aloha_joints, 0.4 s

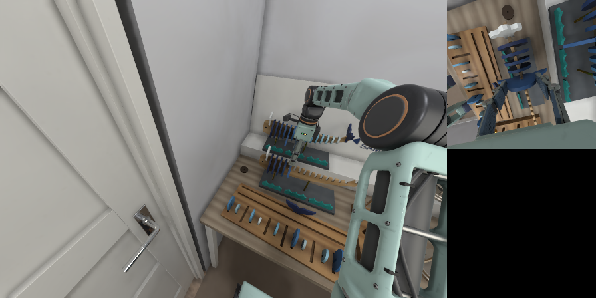R joints -2 40 16 72 -11 70 -71, 610 117 214, 0 0 -100, 100 -2 0, 72. Torso joints 353. Base. Camera -4 173 699, 69 34 -64, 44 -90 0
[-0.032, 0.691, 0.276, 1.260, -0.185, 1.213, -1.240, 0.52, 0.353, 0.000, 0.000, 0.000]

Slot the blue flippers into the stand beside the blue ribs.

[-0.033, 0.726, 0.269, 1.308, -0.195, 1.130, -1.231, 0.47, 0.353, 0.000, 0.000, 0.000]
